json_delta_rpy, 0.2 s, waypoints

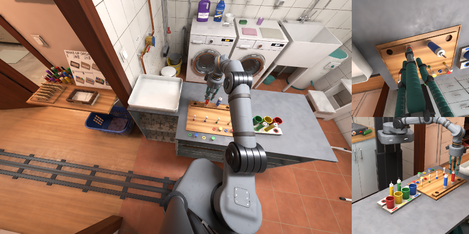R 622 334 127, 0 0 -100, 84 -55 0, 35. Base. Camera -6 207 839, 41 29 -87, 57 -82 0

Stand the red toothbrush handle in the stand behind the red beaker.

{"arm": {"position": {"x": 0.8, "y": 0.6, "z": -22.0}, "rotation": {"roll": 0.2, "pitch": -0.2, "yaw": 0.0}}, "base": {"forward": 0.0, "left": -0.1, "turn_left": 0.0}}
